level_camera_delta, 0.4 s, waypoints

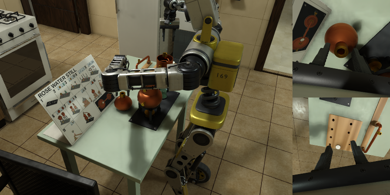R 131 653 1390, -1 100 0, -100 -1 2, 46. L -134 851 1112, 0 100 0, 100 0 -3, 54. Base. Camera 945, 0 62 78, 100 0 0

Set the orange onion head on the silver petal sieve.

R500500500 L500503500500500500466 B500500500
